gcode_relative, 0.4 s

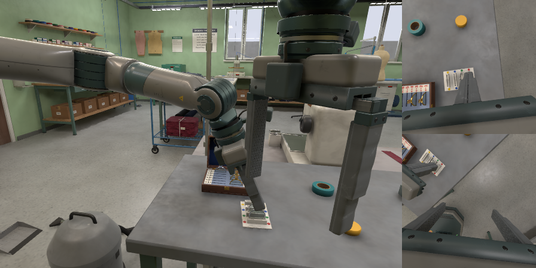R 666 -282 206, 0 0 -100, 0 -100 0, 128. L 777 -118 57, 33 -23 -91, -57 -82 0, 0. Camera 431 -465 364, 47 84 -29, 87 -48 1

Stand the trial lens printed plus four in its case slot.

T2 G91 G1 X0.2 Y0.1 Z14.2
